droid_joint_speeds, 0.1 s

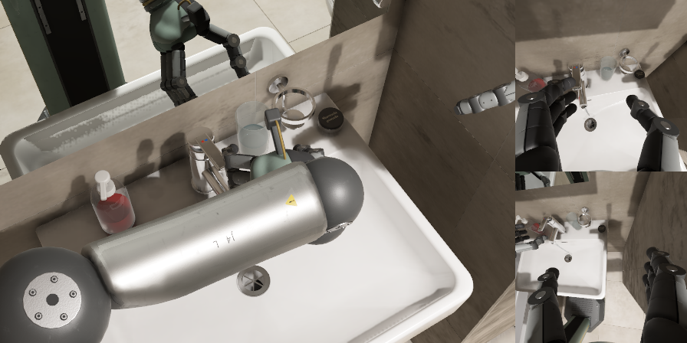R joints 21 110 9 130 -66 17 -135, 473 -373 357, 57 16 -81, 11 -99 -11, 126, tips 0 -75 145, 23 74 147, 0 74 147, -23 74 147. L joints 111 5 -102 105 -71 -30 -95, 595 -90 229, 72 -18 -67, -25 -97 -1, 76, tips 0 48 145, 23 -46 147, 0 -46 147, -23 -46 147. Torso joints 757. Camera 155 187 1048, 45 -26 -85, -50 -87 0

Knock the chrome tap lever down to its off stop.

[0.00, 0.00, 0.00, 0.00, 0.00, 0.00, 0.00, 0.00, 0.000, 0.000, 0.000, 0.000, 0.000, 0.000, 0.000, 0.000, 0.000, 0.000, 0.000, 0.000, 0.00, 0.00, 0.00, 0.00, 0.00, 0.00, 0.00, 0.39, 0.000, 0.000, 0.000, 0.000, 0.000, 0.000, 0.000, 0.000, 0.000, 0.000, 0.000, 0.000, 0.000]
